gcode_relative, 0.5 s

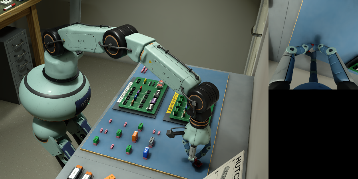R 623 -260 902, 0 0 -100, 1 100 0, 9, tips 0 -14 146, 6 4 145, -14 9 146. Base. Camera 687 -1028 1684, -28 78 -56, 94 35 1

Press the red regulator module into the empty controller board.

G91 G1 X-49.4 Y73.4 Z40.5 A-0.3 B0.2 C-12.0 S0.0
M100 (thumb) 0.0 1.3 -0.2
M100 (index) -2.2 -1.0 -0.9
M100 (middle) 2.3 -2.0 -2.0
